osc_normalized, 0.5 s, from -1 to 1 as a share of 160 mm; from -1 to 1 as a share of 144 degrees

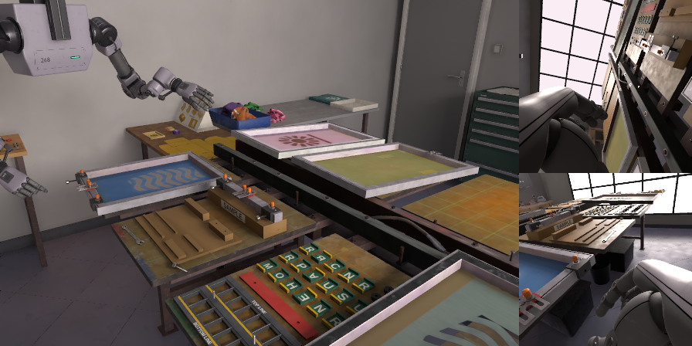R 206 -237 65, 9 66 -74, 99 -16 -2, 12, tips 15 27 125, 22 66 125, 5 44 74, -11 40 66, -27 38 60. L 426 413 282, 42 53 -74, -90 36 -26, 96, tips 15 12 123, 26 -105 124, 5 -106 125, -16 -106 122, -40 -102 103. Base. Camera 1662 -883 668, -54 76 -36, 81 58 0

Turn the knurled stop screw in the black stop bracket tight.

[-0.252, 0.230, -0.110, 0.102, -0.011, -0.034, 0.74, 0.000, 0.000, 0.000, 0.000, 0.000, 0.000, 0.000, 0.000, 0.000, 0.000, 0.000, 0.000, 0.000, 0.000, 0.000, 0.000, 0.000, 0.000, 0.000, 0.000, 0.000, -1.00, 0.000, 0.000, 0.000, 0.000, 0.000, 0.000, 0.000, 0.000, 0.000, 0.000, 0.000, 0.000, 0.000, 0.000, 0.000, 0.000, 0.000, 0.000]
